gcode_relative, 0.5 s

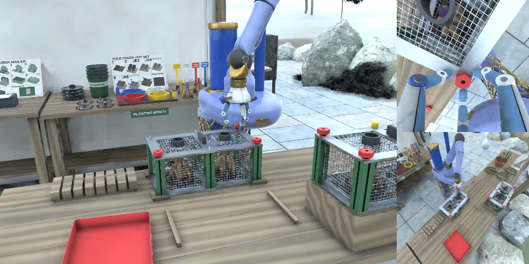R 324 -109 161, 0 1 -100, -100 2 0, 46, tips 0 -31 146, 27 15 147, -26 16 147. Base. Camera 1537 -595 584, -91 24 -33, 27 96 -3

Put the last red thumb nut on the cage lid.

G91 G1 X14.8 Y20.1 Z32.5 A-0.4 B0.1 C19.9 S52.0
M100 (thumb) 0.0 -3.2 0.0
M100 (index) 1.8 1.9 0.0
M100 (middle) -2.6 0.4 -0.2
